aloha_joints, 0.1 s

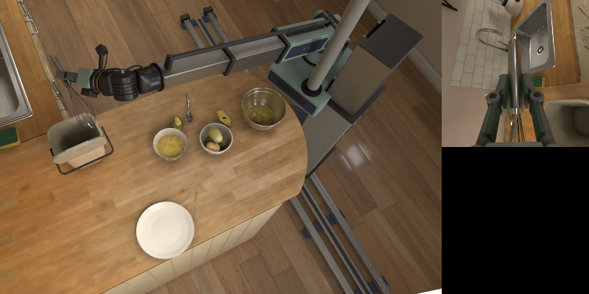R joints -78 107 227 227 -56 -66 -59, 434 937 362, 86 36 -37, -12 -56 -82, 19. Torso joints 603. Base. Camera -295 1131 1306, 23 -35 -91, -71 -70 9
[-1.354, 1.861, 0.227, 0.227, -0.986, -1.152, -1.032, 0.20, 0.603, 0.000, 0.000, 0.000]

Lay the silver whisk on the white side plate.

[-1.396, 1.886, 0.212, 0.212, -1.176, -0.924, -0.984, 0.00, 0.603, 0.000, 0.000, 0.000]
